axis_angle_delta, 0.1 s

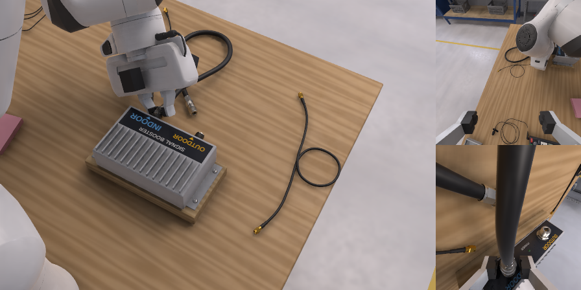R 430 -305 848, -40 -59 -70, 7 -78 62, 28. L 513 51 1084, 33 -67 -66, -93 -36 -9, 80. Camera 31 -690 1553, 47 31 -83, 58 -81 2

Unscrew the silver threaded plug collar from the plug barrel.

right position: 0.0 0.1 0.0; rotation: -0.89 -0.02 0.45 2.2; gripper: 0.0
left position: 0.0 0.0 0.0
